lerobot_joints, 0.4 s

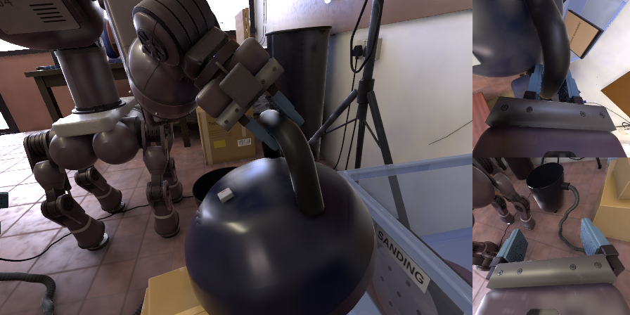R joints 56 27 -20 84 91 -85 89, 579 -43 505, -42 83 -36, 90 43 -7, 94. L joints 69 21 31 95 -32 -94 -28, 766 515 675, 17 65 -74, -6 76 65, 30. Torso joints 20. Camera 1047 424 776, -90 9 -43, 15 99 -9
{"right_j1.pos": 55.6, "right_j2.pos": 27.0, "right_j3.pos": -19.7, "right_j4.pos": 84.1, "right_j5.pos": 91.3, "right_j6.pos": -84.7, "right_j7.pos": 89.0, "right_grip.pos": 100, "left_j1.pos": 69.2, "left_j2.pos": 21.0, "left_j3.pos": 31.5, "left_j4.pos": 95.1, "left_j5.pos": -32.1, "left_j6.pos": -94.1, "left_j7.pos": -27.5, "left_grip.pos": 32, "t1.pos": 20.4}

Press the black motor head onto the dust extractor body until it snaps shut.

{"right_j1.pos": 55.4, "right_j2.pos": 27.0, "right_j3.pos": -19.7, "right_j4.pos": 84.1, "right_j5.pos": 91.3, "right_j6.pos": -84.7, "right_j7.pos": 89.0, "right_grip.pos": 100, "left_j1.pos": 55.3, "left_j2.pos": 18.3, "left_j3.pos": 32.9, "left_j4.pos": 114.2, "left_j5.pos": -20.4, "left_j6.pos": -93.4, "left_j7.pos": -39.8, "left_grip.pos": 0, "t1.pos": 21.2}
